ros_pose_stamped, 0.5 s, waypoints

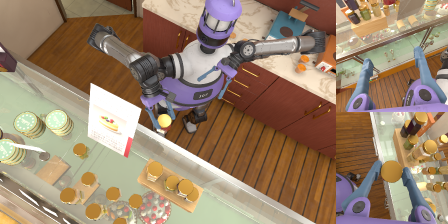R 398 -335 1463, 61 22 -77, 35 -94 1, 50. L 278 -90 1385, 42 -74 -52, -84 -54 9, 100. Camera 663 -476 2248, -34 19 -92, 27 96 10
right_pose: {position: {x: 0.3979, y: -0.3353, z: 1.4632}, orientation: {x: -0.924, y: -0.169, z: -0.338, w: 0.055}}
right_gripper: {position: 0.0496}
left_pose: {position: {x: 0.2777, y: -0.0903, z: 1.3847}, orientation: {x: 0.775, y: -0.399, z: 0.411, w: 0.268}}
left_gripper: {position: 0.1000}

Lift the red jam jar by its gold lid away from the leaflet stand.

right_pose: {position: {x: 0.2712, y: -0.2600, z: 1.4035}, orientation: {x: -0.938, y: -0.062, z: -0.340, w: 0.018}}
right_gripper: {position: 0.0399}
left_pose: {position: {x: 0.2421, y: -0.1363, z: 1.3544}, orientation: {x: 0.615, y: -0.476, z: 0.479, w: 0.407}}
